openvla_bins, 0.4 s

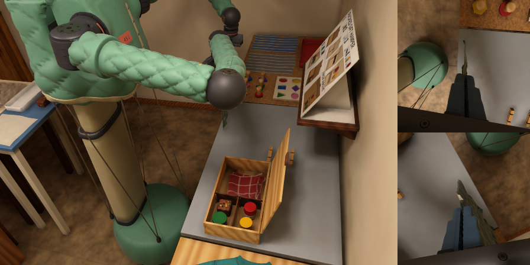R 95 -225 1484, 5 74 67, -83 -34 44, 2. L 165 -388 1664, 6 75 66, 90 24 -36, 2. Base. Camera 1129, -10 -75 -65

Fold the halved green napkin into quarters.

153 150 137 127 121 122 10 154 150 137 127 124 125 5 128 128 128
